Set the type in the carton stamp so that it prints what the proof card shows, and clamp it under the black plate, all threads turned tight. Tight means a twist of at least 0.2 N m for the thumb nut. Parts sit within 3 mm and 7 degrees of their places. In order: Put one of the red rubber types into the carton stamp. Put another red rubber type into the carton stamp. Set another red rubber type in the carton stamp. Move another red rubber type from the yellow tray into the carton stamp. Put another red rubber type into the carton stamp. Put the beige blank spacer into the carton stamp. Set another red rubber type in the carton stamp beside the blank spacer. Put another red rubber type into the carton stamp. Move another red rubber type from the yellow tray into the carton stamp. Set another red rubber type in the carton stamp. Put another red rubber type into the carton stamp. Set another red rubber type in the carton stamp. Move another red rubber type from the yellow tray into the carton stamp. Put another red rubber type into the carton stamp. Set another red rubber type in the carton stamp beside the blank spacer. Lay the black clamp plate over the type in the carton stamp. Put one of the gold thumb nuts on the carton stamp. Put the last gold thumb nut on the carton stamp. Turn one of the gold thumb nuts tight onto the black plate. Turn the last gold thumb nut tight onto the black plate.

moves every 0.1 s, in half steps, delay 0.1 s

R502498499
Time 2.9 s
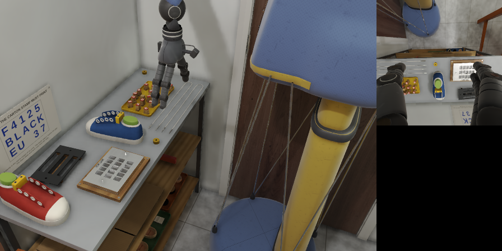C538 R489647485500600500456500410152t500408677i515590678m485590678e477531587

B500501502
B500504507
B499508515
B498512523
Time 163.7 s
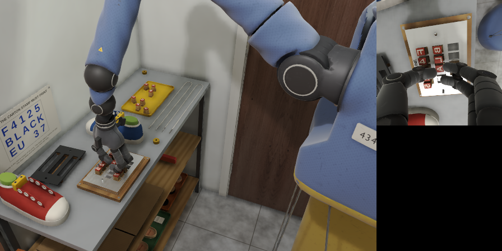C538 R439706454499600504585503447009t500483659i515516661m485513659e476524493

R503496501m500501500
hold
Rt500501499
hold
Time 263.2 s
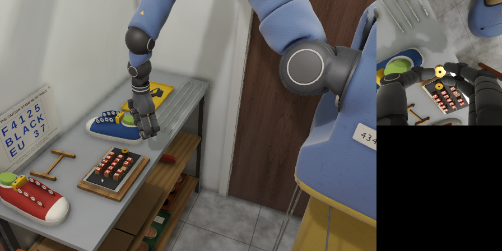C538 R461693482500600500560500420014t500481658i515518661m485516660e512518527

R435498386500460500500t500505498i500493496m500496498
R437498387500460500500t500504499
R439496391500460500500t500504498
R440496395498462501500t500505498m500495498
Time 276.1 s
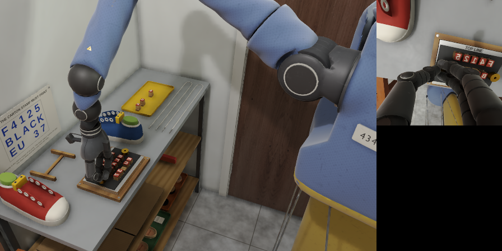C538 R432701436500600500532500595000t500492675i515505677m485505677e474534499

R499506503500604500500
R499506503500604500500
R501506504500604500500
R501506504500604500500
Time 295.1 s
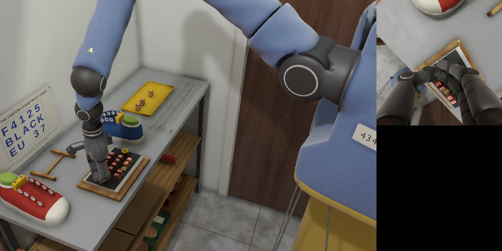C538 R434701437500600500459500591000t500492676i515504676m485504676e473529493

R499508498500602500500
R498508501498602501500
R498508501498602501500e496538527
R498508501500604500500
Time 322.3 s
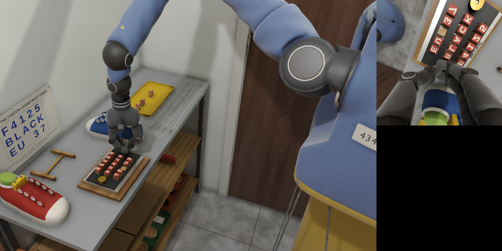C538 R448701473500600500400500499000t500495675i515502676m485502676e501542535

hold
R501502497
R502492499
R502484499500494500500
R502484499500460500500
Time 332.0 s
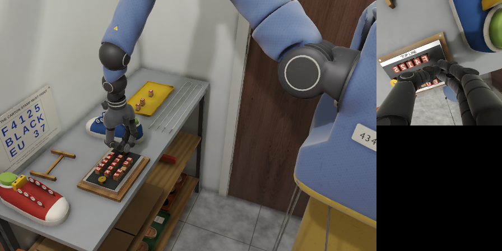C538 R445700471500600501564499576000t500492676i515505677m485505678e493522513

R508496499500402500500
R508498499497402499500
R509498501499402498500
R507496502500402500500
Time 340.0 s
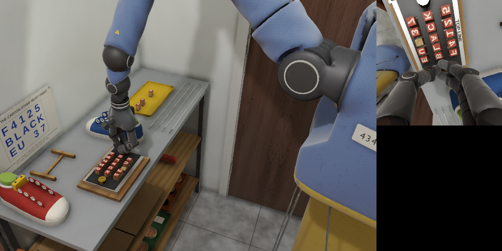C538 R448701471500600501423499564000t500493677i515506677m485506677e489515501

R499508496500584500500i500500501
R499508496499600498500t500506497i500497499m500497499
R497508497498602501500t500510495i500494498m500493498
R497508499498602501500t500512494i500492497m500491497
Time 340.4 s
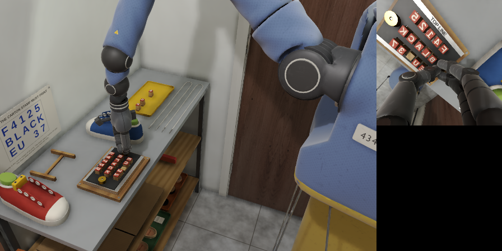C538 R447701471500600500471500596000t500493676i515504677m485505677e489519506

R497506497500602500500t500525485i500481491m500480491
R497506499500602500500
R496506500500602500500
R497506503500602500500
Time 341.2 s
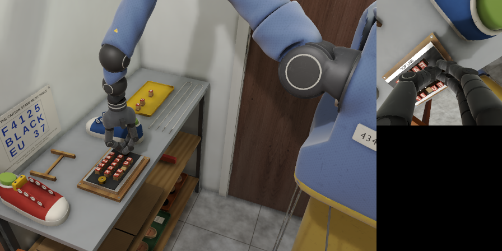C538 R445702472500600500593500538000t500494676i515502676m485502676e493526517

R500504506500602500500
R502504506500602500500
R502506506500602500500
R505504507500602500500
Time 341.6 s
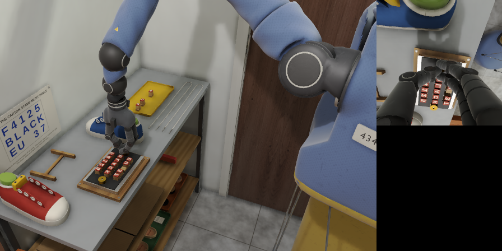C538 R445702473500600500594500465000t500495676i515502676m485502676e495530522

R507504506500602500500
R506504504502602499500
R506510504502588499500
R505518502500558500500
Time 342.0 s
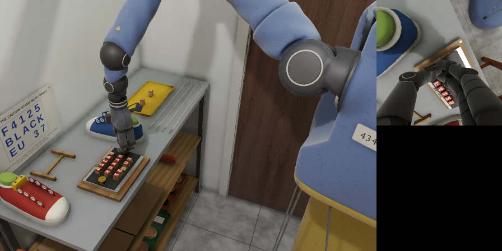C538 R446702474500600500547500412000t500495675i515502676m485502676e497533526

R505522502500544500500
R508522503500552500500
R510522503502562499500m500483492
R513522501501568497500
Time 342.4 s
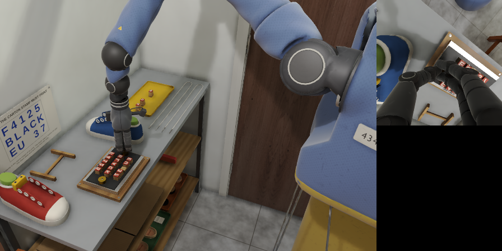C538 R446702474499600500511500401000t500494676i515502675m485502676e498535529

R515522499499568498500
R515522499499568498500
R514522497499568498500
R513522495499568498500
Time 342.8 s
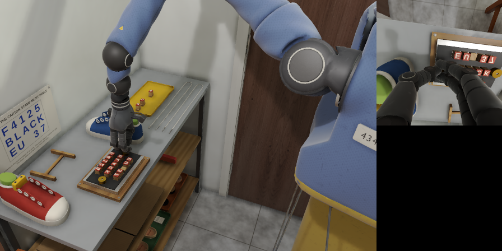C538 R447702474499600500463500407000t500494675i515501675m485502676e499537531

R514522492499568498500
R514522492499566496500
R512522491499552496500
R511520489499528498500t500523487
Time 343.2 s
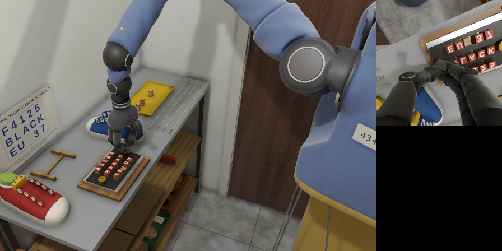C538 R447702474499600501425500434000t500495675i515501675m485502676e499539533

hold
R511520489497502499500
Rt500516492i500491497m500489495
hold
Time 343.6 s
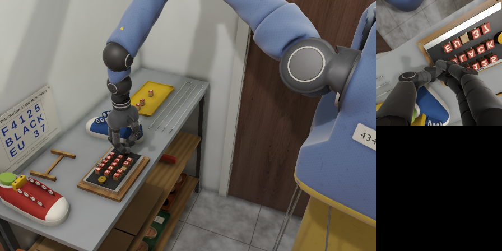C538 R448702474499600501421500439000t500495675i515501675m485502676e499540533

R509516490
R509508490
R509494490
R509474490t500513494i500493498m500491496
R506462493t500508496i500496499m500496498
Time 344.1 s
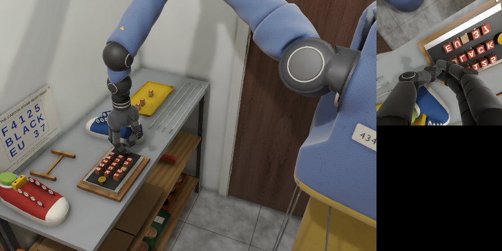C538 R448702473500600500421500439000t500495675i515502676m485502676e500539533

R504464499t500506497i500498499m500497499
R503478501t500505497i500498499m500498499
Rt500507497i500497499m500496499
Rt500509496i500495498m500495498
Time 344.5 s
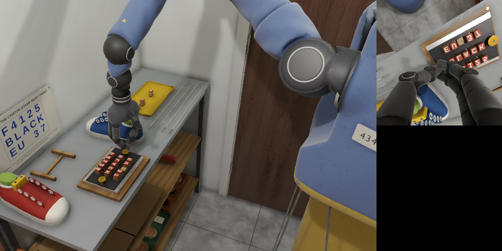C538 R449696472500600500421500439000t500494676i515503677m485503677e503536533

R501498497
Rt500504498i500499499m500498499
Rt500499500i500503501m500502501
Rt500481507i500520506m500522507
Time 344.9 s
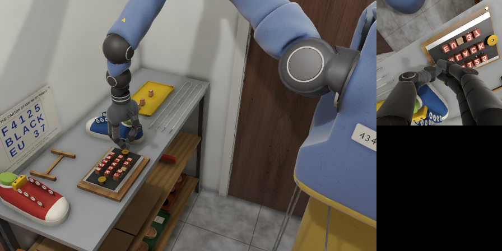C538 R448696472500600500420500439000t500494676i515503677m485504677e503536534

Rt500451510i500552510m500551509
Rt500427502i500565505m500565504
Rt500436494i500563496m500562495
Rt500466493
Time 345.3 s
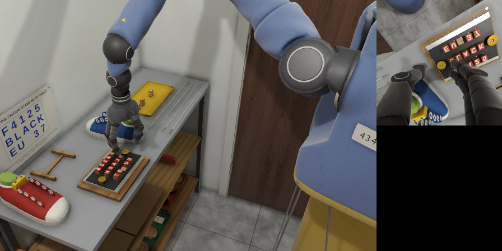C538 R448696472500600500420500439080t500447686i515549687m485549687e503536534

Rt500484494i500522493m500522493
Rt500492496i500508496m500508496
Rt500494498i500504498
R503498501500496500500t500506499i500494499m500494499
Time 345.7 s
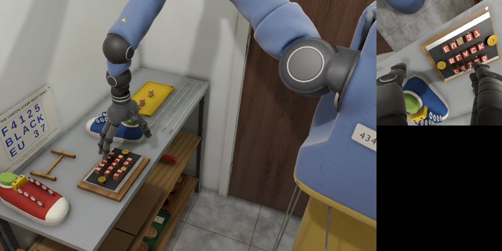C538 R448696472500600500420500439152t500409677i515589679m485589679e503536534

R502498499500488500500t500513500i500489500m500488500
R502498499500476500500t500512500i500489500m500488500
R500498500500458500500t500510500i500490500m500488500
R500496500500442500500t500508500i500490500m500489500
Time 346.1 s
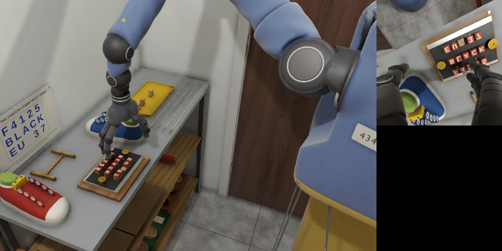C538 R448696472500600500426500432137t500419677i515579679m485578678e503535533

R500496500500432500500t500507500i500490500m500488500e490502491
R500498500500426500500t500506500i500490500m500488500
R500498500500424500500t500506500i500490500m500488500
R500498500501426502500t500507500i500490500m500488500
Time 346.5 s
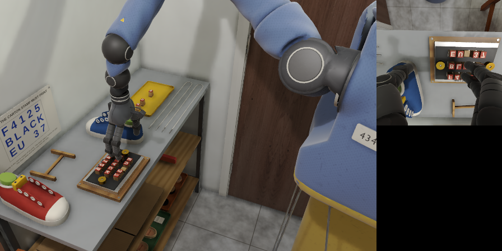C538 R448696472501600500466500406114t500428677i515567679m485564678e502534531

R497496499501424502500t500508500i500489500m500488500
R500496500500426500500t500509500i500489500m500488497
R500498500500424500500t500509500i500489499m500488491
R500498500500424500500t500509500i500489493m500487485
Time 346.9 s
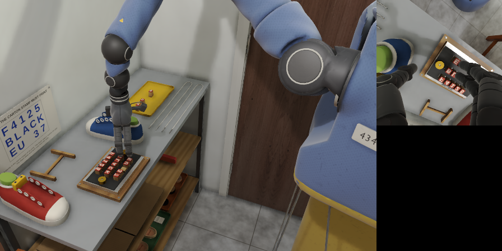C538 R447696472500600500521500402091t500438677i515554679m485549677e501531528

R498498501500426500500t500509500i500488488m500488486
R497496499500426500500t500509499i500487484m500490491
R500496500500424500500t500511491i500489488m500490496
R502498499501426502500t500512487i500490494m500494499
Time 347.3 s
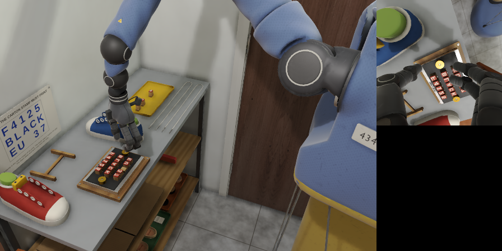C538 R446696473501600500570500429063t500449677i515537666m485532661e500528525

R500498500501426502500t500512484i500491498m500495500
R500500500500426500500t500511490i500495500m500496500
R500504500500432500500t500508495i500496500
R500508500500446500500t500506499
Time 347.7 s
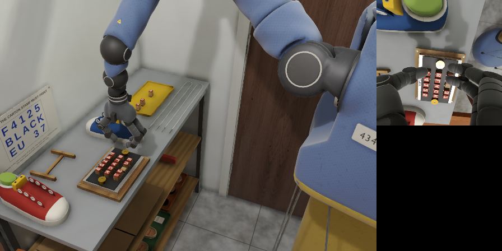C538 R446696473500600500597500477037t500466660i515526660m485525660e498525522

R500510500500466500500t500505500i500498500
R502510499500482500500t500505500
R504512499t500505499i500499499m500499499
R504512499t500502500i500499500m500501500
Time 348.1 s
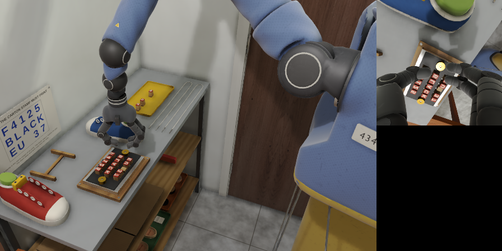C538 R446699473501600501600499505028t500473659i515524660m485523660e496526520

R502514499t500501500i500500501
R503510501i500500501m500501500
hold
Ri500500499
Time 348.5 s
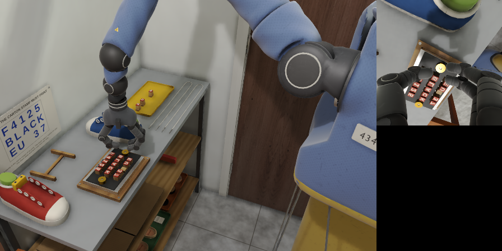C538 R446702472501600500600499506026t500475659i515523661m485524660e494528520

hold
hold
R502498499
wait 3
R504506499
R504516499
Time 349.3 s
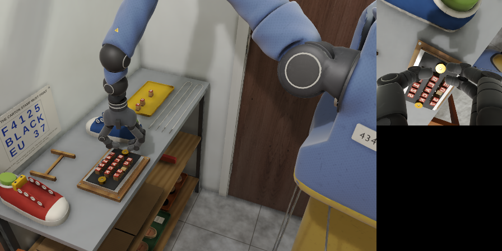C538 R446702472500600500600499506026t500475659i515523660m485524660e494528520

R504522499
R502520499
R502512499
Rt500504500i500496500m500496500
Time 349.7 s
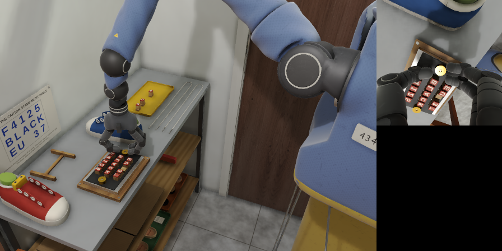C538 R446706472501600500600499506026t500475659i515523660m485524660e491532520

R504500500t500510500i500490500m500489500
Rt500504498i500497499m500498499
Rt500509495i500494497m500494497
Rt500512492i500491494m500491494
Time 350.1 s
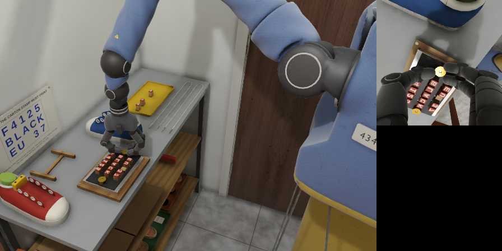C538 R446707472500600500600500505015t500481658i515518660m485519660e491532520

hold
R502498499500502500500t500513493i500490495m500489495
R502498499500512500500t500512493
R502498499500524500500
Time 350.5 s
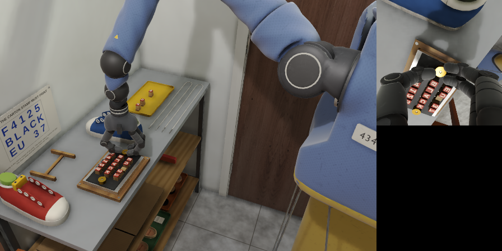C538 R446707472500600500600500505015t500482657i515518659m485519659e491532520

R502498499500530500500
R502498499500532500500
R502498499500532500500t500515492i500489495m500485494
R501498497500532500500
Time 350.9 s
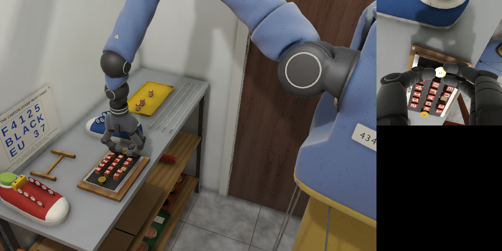C538 R446707473500600500599500486014t500482658i515517659m485520659e492533521

R501498497500532500500
R501498497500530500500t500512494i500491496m500488495
R501500497500520500500t500504498i500497499m500495499
Rt500499500i500502500m500500499
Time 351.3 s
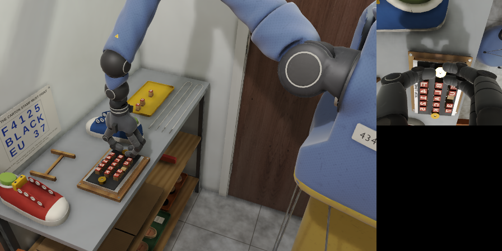C538 R446707473501600500594500465013t500482658i515515660m485521660e492534523

Rt500498500i500504500m500502500
Rt500496500i500505500m500503500
Rt500495500i500506501m500504500
Ri500505501m500501500
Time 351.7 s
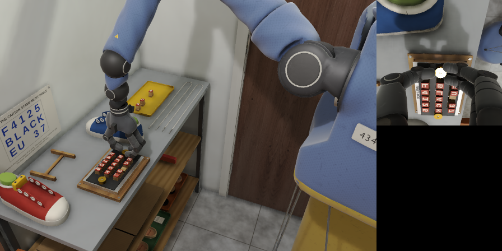C538 R446707473501600500592499462017t500480658i515517659m485522660e492534523

R503496497t500497500i500505501
Ri500503500
Ri500501500
R502498499501496502500
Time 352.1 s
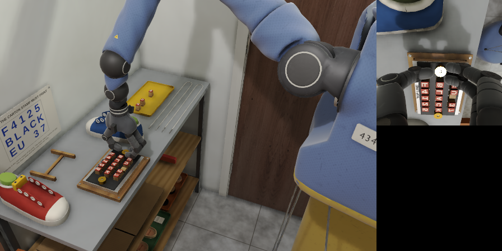C538 R446707472501600500592499462025t500476658i515523660m485523660e492534523

R502498499501476502500
R502496499500452500500
R502496499500440500500
R502496499500444500500t500504500i500496500m500496500
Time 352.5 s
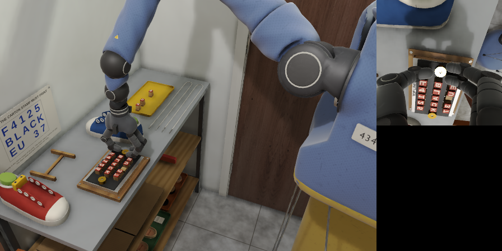C538 R446707472500600501598500479025t500475658i515523660m485523660e491533522

R504498499500464500500t500505500i500490500m500490500
Rt500505500i500495500m500495500
R504498499i500495500m500500499
Rt500503500i500501500m500501499
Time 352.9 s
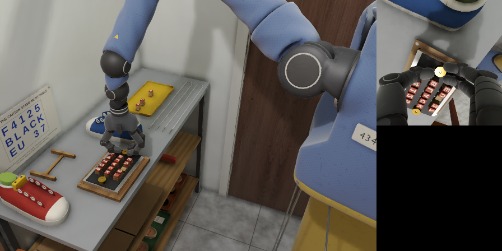C538 R446707472500600500600500506016t500479658i515517660m485518661e491532520

Rt500503500
Rt500501499i500497499m500498499
Rt500506496i500491496m500492497
Rt500512492i500486493m500487494
Rt500515491i500485492m500486493
R501498497500502500500m500486493
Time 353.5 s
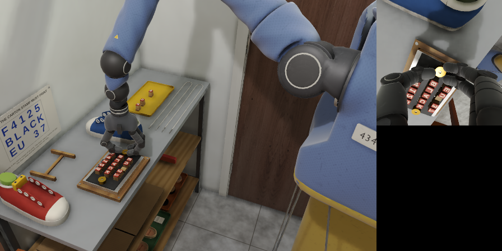C538 R446707472500600500600500506014t500481658i515517660m485519660e491532520

R502498499500514500500
R502498499498524501500
R502498499500530500500i500486493
R501498497500532500500
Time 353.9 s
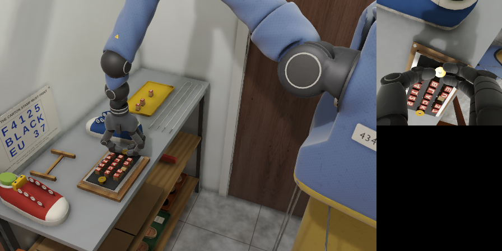C538 R446707472500600500600500495014t500481659i515516660m485519660e491532521

R501498497500534500500
R501498497500534500500t500514492i500489494
R501498497500534500500t500513492i500490494m500486493
R500498496500532500500
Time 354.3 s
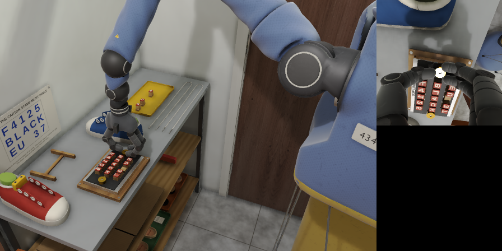C538 R446707473500600500596500473013t500481658i515514660m485520660e492533522

R500498496500520500500t500512493i500492495
Ri500493495m500486493
hold
Ri500494496
Rt500509495i500496497m500489495
Rt500503499i500498499m500496499
Rt500499500i500501500m500501500
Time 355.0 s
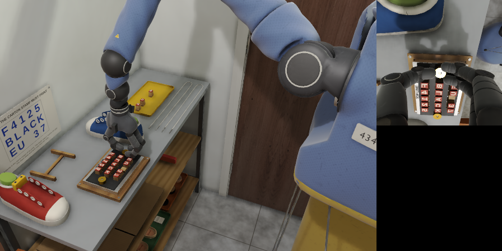C538 R446707473501600500593500463013t500482658i515513660m485520660e492534523

Rt500498500i500503500m500502500
Rt500496500i500504500m500504500
Rt500495500i500506500m500505500
Rt500496500i500511501m500502500
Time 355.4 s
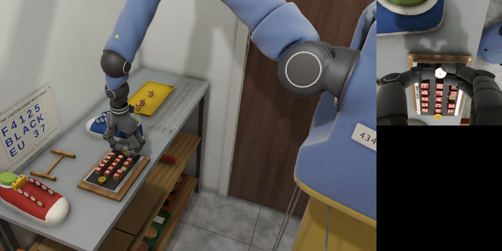C538 R446707473501600500593500462016t500480658i515514659m485522661e492534523

Ri500512500m500500499
Ri500509500
Ri500502500m500499500
R503496501i500498500m500499500
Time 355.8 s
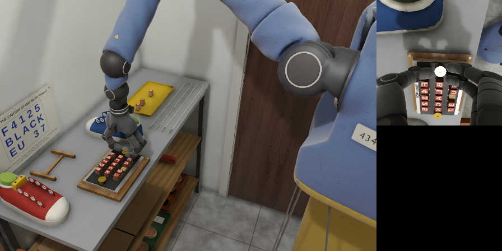C538 R446707472501600500592500462027t500476658i515526660m485524660e492534522

R502484499
R501470497
R497468486
R490476469
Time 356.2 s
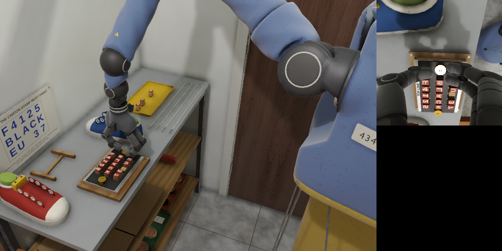C538 R446705472501600500592500462026t500475658i515524660m485524660e493532522

R479488440500496500500e470534494
R468494412500494500500
R461498393500494500500
R461498393501494502500
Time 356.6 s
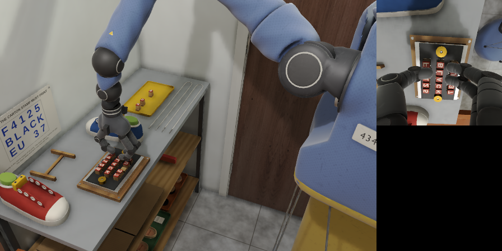C538 R441702460500600500593500464026t500475658i515524660m485524660e489537521

R468498407501494502500
R478498431
R488498458
R496498478
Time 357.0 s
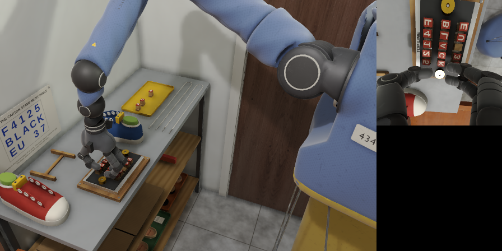C538 R434702442500600500594500467026t500475658i515524660m485524660e477550517

hold
R502498499
hold
hold
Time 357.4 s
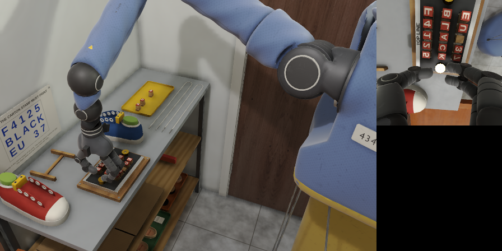C538 R433702438500600501595500467026t500475658i515524660m485524660e476552516

hold
R504506499500498500500
R503516497
R502522499
R502518499
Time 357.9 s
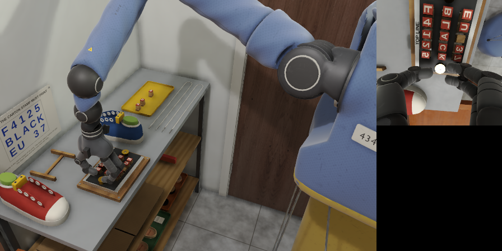C538 R433704438500600500595500468026t500475658i515524660m485524660e475554516

R503510501
R503504501t500504500i500496500m500496500
Rt500510500i500489500m500489500
Rt500503499i500498500m500497499
